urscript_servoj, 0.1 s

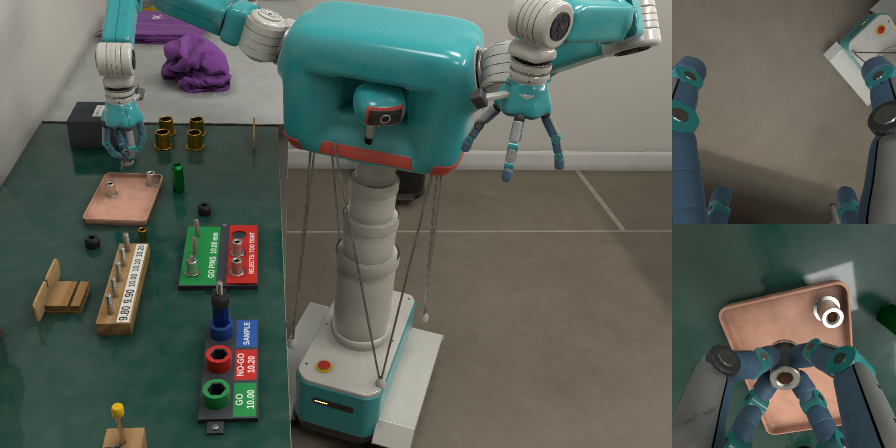R joints 95 111 -104 122 99 -71 -25, 331 -485 85, 0 0 -100, 63 78 0, 14, tips 0 -13 123, 14 0 122, 0 14 123, -13 0 122. L joints 127 72 -102 84 -58 98 -56, 479 327 321, 0 0 -100, 0 -100 0, 126, tips 0 73 123, 73 0 123, 0 -73 123, -73 0 123. Torso joints 344. Base. Camera 1538 348 820, -81 -23 -54, -31 95 5
servoj([1.6650, 1.9381, -1.8152, 2.1220, 1.7241, -1.2468, -0.4422]) # right
rq_move(228) # right
set_thumb([0.000, -0.013, 0.123]) # right
set_index([0.014, 0.000, 0.122]) # right
set_middle([0.000, 0.014, 0.123]) # right
set_ring([-0.013, 0.000, 0.122]) # right
servoj([2.2153, 1.2591, -1.7782, 1.4701, -1.0089, 1.7094, -0.9711]) # left
rq_move(0) # left
set_thumb([0.000, 0.073, 0.123]) # left
set_index([0.073, 0.000, 0.123]) # left
set_middle([0.000, -0.073, 0.123]) # left
set_ring([-0.073, 0.000, 0.123]) # left
set_torso([0.344])
set_base([0.000, 0.000, 0.0000])

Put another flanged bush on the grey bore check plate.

servoj([1.7106, 1.8493, -1.7521, 2.1110, 1.7699, -1.3172, -0.3497]) # right
rq_move(255) # right
set_thumb([0.000, 0.003, 0.113]) # right
set_index([-0.009, 0.000, 0.108]) # right
set_middle([0.000, -0.010, 0.108]) # right
set_ring([0.009, 0.000, 0.108]) # right
servoj([2.2143, 1.2583, -1.7785, 1.4683, -1.0090, 1.7090, -0.9724]) # left
set_base([0.000, 0.000, -0.0002])
